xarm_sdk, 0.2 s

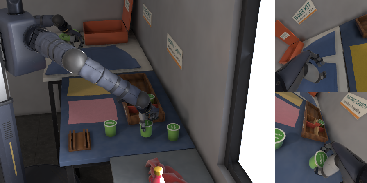R 337 -606 78, 4 2 -100, 86 51 5, 48, tips 15 15 124, 24 78 125, 6 78 125, -10 40 59, -21 40 53. L 518 279 172, 0 0 -100, -100 0 0, 22, tips 15 -28 124, 24 -66 125, 7 -65 125, -10 -40 66, -22 -39 59. Base. Camera -604 -1697 960, 57 69 -44, 77 -64 -1
right.set_servo_cartesian([337.4, -605.8, 78.4, 177.3, 0.1, 120.5])
right.set_gripper_position(422)
right.move_thumb(15.2, 15.2, 124.3)
right.move_index(23.9, 77.9, 125.3)
right.move_middle(6.3, 77.7, 125.3)
right.move_ring(-9.6, 39.9, 58.6)
right.move_little(-21.2, 39.9, 52.8)
left.set_servo_cartesian([517.8, 279.1, 172.2, -179.9, -0.2, -89.8])
left.set_gripper_position(195)
left.move_thumb(15.3, -28.5, 124.2)
left.move_index(23.9, -65.6, 125.3)
left.move_middle(6.9, -65.4, 125.1)
left.move_ring(-9.7, -40.4, 65.7)
left.move_little(-21.6, -39.4, 59.5)
base.move(0.0, 0.0, 0.0)

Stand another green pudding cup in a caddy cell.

right.set_servo_cartesian([339.1, -601.7, 119.3, 177.3, 0.1, 120.5])
right.set_gripper_position(290)
right.move_thumb(16.2, 30.1, 122.3)
right.move_index(22.9, 69.5, 124.4)
right.move_middle(6.3, 70.5, 123.9)
right.move_ring(-9.6, 40.7, 57.7)
right.move_little(-21.0, 40.4, 51.9)
left.set_servo_cartesian([517.6, 279.5, 172.2, -179.9, -0.3, -89.8])
left.set_gripper_position(197)
left.move_middle(6.8, -65.4, 125.1)
left.move_ring(-9.7, -40.3, 64.9)
left.move_little(-21.3, -39.5, 59.0)
